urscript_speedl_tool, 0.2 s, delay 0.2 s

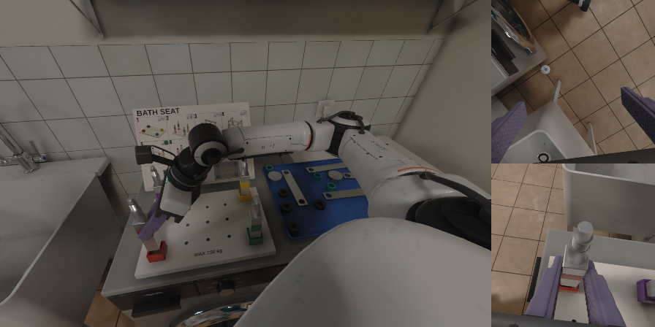R -225 382 262, -61 78 -11, -18 1 98, 28. L -404 235 -28, 0 100 0, -27 0 -96, 128. Base. Head -46 37. Camera 520, 0 60 80, 100 0 0

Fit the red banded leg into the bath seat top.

speedl(in_tool([-0.027, 0.000, 0.035, 0.00, 0.00, 0.00]), a=5) # right
rq_move(254) # right
speedl(in_tool([0.000, 0.000, 0.000, 0.00, 0.00, 0.00]), a=5) # left
rq_move(0) # left
set_base([0.000, 0.000, 0.00])
set_head([0.00, 0.00])
